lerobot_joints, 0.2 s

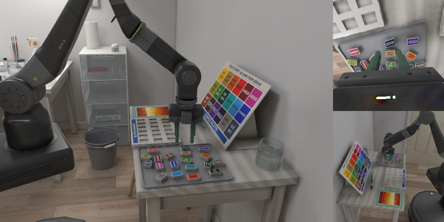R joints 29 46 81 0 52 -86, 494 -315 860, 0 0 -100, 84 -54 0, 39. Torso joints 431. Base. Camera 2 -936 1292, 51 77 -39, 83 -55 2
{"j1.pos": 29.0, "j2.pos": 46.3, "j3.pos": 81.5, "j4.pos": 0.1, "j5.pos": 52.0, "j6.pos": -86.4, "grip.pos": 36, "t1.pos": 430.8, "forward.pos": 0.0, "left.pos": 0.0, "turn_left.pos": 0.0}

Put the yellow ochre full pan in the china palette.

{"j1.pos": 31.0, "j2.pos": 48.1, "j3.pos": 80.6, "j4.pos": 0.2, "j5.pos": 51.1, "j6.pos": -87.9, "grip.pos": 36, "t1.pos": 430.8, "forward.pos": -0.2, "left.pos": 0.1, "turn_left.pos": 0.0}
